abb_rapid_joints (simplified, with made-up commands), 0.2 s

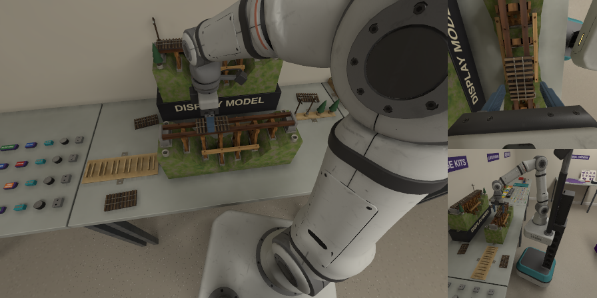R joints -41 7 115 0 58 113, 379 274 234, 1 0 -100, -95 -31 -1, 70. Torso joints 503. Base. Head 10 57. Camera -7 161 672, 54 10 -84, 17 -98 0
MoveAbsJ [-40.8,6.7,114.6,-0.3,58.5,113.0], v10, fine, tool0;
g_MoveTo 70.1;
Set_torso [503.4];
Set_base [0.0,0.0,0.0];
Set_head [10.0,56.6];

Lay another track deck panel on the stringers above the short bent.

MoveAbsJ [-46.9,6.4,112.9,-0.3,60.5,118.7], v300, fine, tool0;
g_MoveTo 73.6;
Set_base [0.1,0.0,0.0];
